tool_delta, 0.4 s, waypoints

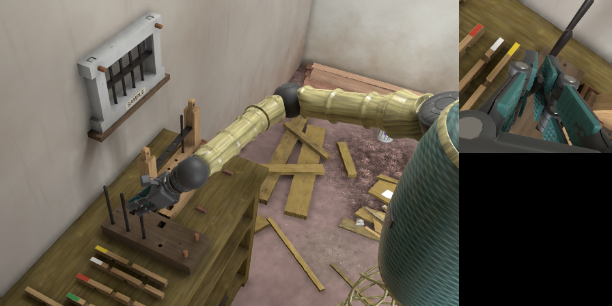R -220 1016 830, -70 71 8, 12 0 99, 9. Base. Camera 1214, 3 69 72, 100 -4 0

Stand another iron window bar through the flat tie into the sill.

R540511457500500500491 B500500500
